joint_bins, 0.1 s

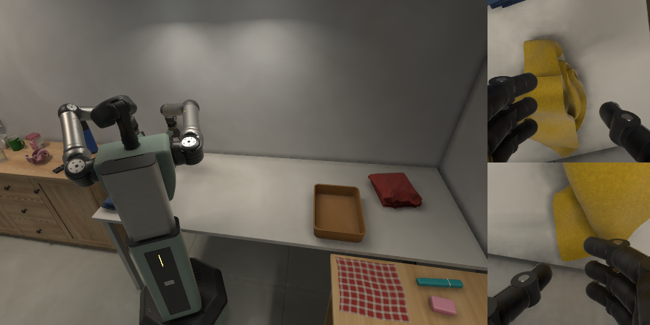R joints 102 12 -126 58 -58 24 59, 712 -141 80, 13 7 -99, 12 99 8, 28, tips 0 -24 145, 23 22 147, 0 22 147, -23 22 147. L joints 118 14 -124 92 -57 24 27, 577 56 152, 6 -8 -100, 79 62 -1, 54, tips 0 37 145, 23 -35 147, 0 -35 147, -23 -35 146. Torso joints 675. Base. Camera -1057 -232 1108, 79 -18 -58, -26 -96 -7

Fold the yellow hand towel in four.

125 126 127 124 129 129 127 57 128 128 128 128 128 128 128 128 128 128 128 128 128 128 128 128 128 128 128 112 128 128 128 128 128 128 128 128 128 128 128 128 128 128 128 128
